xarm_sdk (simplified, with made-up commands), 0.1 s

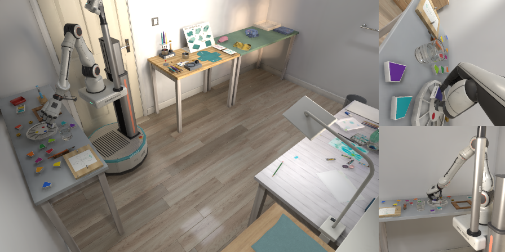R 564 192 71, 45 -34 -83, 64 77 3, 14, tips 21 42 176, 22 90 178, 9 64 89, -14 61 79, -31 60 72. Base. Camera 939 1868 1196, -58 -51 -64, -66 75 0
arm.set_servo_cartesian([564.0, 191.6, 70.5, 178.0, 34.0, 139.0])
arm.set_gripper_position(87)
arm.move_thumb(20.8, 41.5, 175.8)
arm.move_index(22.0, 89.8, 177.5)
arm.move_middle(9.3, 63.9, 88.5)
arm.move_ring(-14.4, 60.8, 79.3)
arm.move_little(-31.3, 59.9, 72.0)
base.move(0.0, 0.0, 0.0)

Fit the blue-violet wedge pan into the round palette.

arm.set_servo_cartesian([563.3, 190.9, 66.5, 177.8, 32.6, 138.9])
arm.set_gripper_position(2)
arm.move_thumb(21.5, 52.5, 173.0)
arm.move_index(22.8, 79.2, 174.5)
arm.move_middle(9.2, 63.9, 88.4)
arm.move_ring(-14.9, 60.6, 79.7)
arm.move_little(-30.6, 59.9, 72.0)
